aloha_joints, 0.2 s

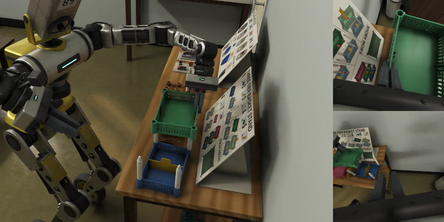R joints 4 115 20 93 -44 64 -23, 456 -367 406, 64 43 -64, 56 -83 0, 15. L joints 95 32 -82 68 -70 75 -37, 585 103 208, 16 -52 -84, -95 -30 0, 3. Torso joints 326. Base. Camera 909 -804 920, -35 72 -60, 88 47 4
[1.664, 0.554, -1.439, 1.183, -1.224, 1.302, -0.641, 0.02, 0.072, 1.998, 0.345, 1.619, -0.762, 1.123, -0.406, 0.13, 0.326, 0.000, 0.000, 0.000]

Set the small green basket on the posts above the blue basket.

[1.652, 0.387, -1.434, 1.029, -1.223, 1.308, -0.703, 0.00, 0.072, 1.998, 0.345, 1.619, -0.761, 1.124, -0.406, 0.13, 0.326, 0.000, 0.000, 0.000]
